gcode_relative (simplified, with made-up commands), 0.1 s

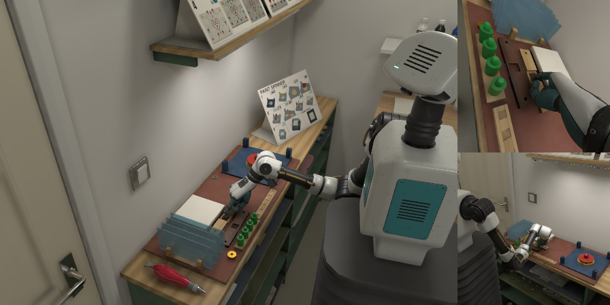R 459 -273 23, 0 0 -100, 82 57 0, 0, tips 32 78 95, 29 111 121, 5 40 64, -10 37 59, -22 37 55. Base. Camera 192 762 970, 24 -81 -54, -96 -28 -1

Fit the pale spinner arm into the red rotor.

G91 G1 X-1.7 Y-7.9 Z-0.1
